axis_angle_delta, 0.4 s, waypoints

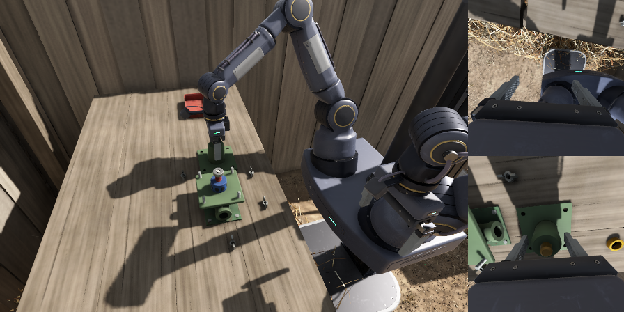R 462 -247 55, 0 0 -100, -9 -100 0, 74. L 220 220 173, 0 0 -100, 0 -100 0, 110. Base. Camera 607 440 641, -22 -72 -66, -96 29 0

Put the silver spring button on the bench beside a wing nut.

right position: 0.7 3.4 7.4; rotation: -0.17 0.75 0.64 0.1; gripper: 4.0
left position: 0.0 0.0 0.0; rotation: -0.98 -0.17 -0.03 0.1
base: 0.0 0.0 0.0
